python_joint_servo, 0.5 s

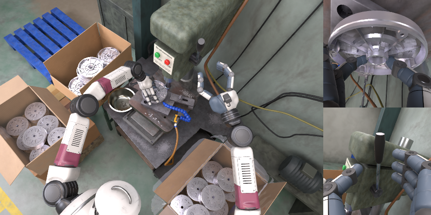R joints 146 20 83 64 15 -18 -9, 770 69 776, 43 87 22, 78 -48 40, 50, tips 0 -34 145, 23 34 146, 0 33 147, -23 33 147. L joints 133 34 42 46 -26 -59 -149, 828 355 264, 32 -38 -87, 76 65 0, 29, tips 0 24 144, 23 -89 140, 0 -22 146, -23 -78 145. Torso joints 84. Camera 287 -79 1403, 38 26 -89, 66 -75 6
right.servo_j([2.554, 0.349, 1.440, 1.112, 0.265, -0.314, -0.154])
right.gripper.move(0.050)
right.move_thumb(0.000, -0.034, 0.145)
right.move_index(0.023, 0.034, 0.146)
right.move_middle(0.000, 0.033, 0.147)
right.move_ring(-0.023, 0.033, 0.147)
left.servo_j([2.322, 0.602, 0.729, 0.801, -0.454, -1.030, -2.608])
left.gripper.move(0.029)
left.move_thumb(0.000, 0.024, 0.144)
left.move_index(0.023, -0.089, 0.140)
left.move_middle(0.000, -0.022, 0.146)
left.move_ring(-0.023, -0.078, 0.145)
torso.move(0.084)

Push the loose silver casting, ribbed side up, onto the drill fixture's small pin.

right.servo_j([2.554, 0.350, 1.441, 1.114, 0.265, -0.313, -0.155])
right.move_index(0.023, 0.033, 0.146)
left.servo_j([2.304, 0.606, 0.732, 0.827, -0.451, -0.984, -2.612])
left.gripper.move(0.014)
left.move_thumb(0.000, -0.008, 0.129)
left.move_middle(0.000, 0.024, 0.118)
